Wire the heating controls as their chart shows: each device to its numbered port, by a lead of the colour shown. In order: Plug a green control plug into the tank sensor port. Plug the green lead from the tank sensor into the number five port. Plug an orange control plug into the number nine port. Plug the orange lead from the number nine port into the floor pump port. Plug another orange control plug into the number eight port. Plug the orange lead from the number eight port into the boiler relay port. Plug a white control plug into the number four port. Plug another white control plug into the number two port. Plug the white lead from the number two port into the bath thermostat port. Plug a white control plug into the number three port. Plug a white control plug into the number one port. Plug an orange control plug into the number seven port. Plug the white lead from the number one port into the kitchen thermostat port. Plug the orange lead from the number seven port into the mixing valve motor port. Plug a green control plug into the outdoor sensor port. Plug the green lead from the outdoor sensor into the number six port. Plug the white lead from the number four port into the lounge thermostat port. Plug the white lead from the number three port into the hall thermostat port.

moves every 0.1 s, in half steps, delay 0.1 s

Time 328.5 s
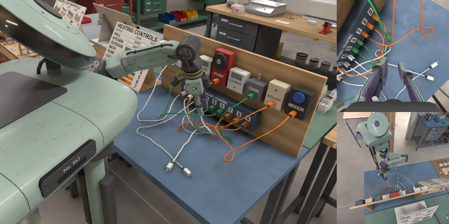C532 R539636473528595510478516404026e444616494

R457522444493574505500e473528504
R457528444493574505500e487540508
R459536448493574505500e491540509
R463542450495574507500e493530507
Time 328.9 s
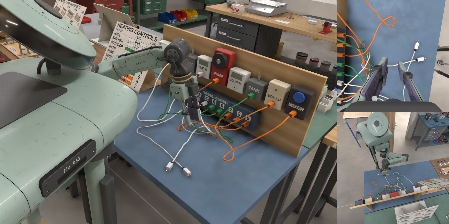C532 R529640461526596491432512428026e438622495

R464544453495574507500e495518503
R466544457497572508500e504512503
R465544459499572508500e506506503
R467544461499574508500e514506504
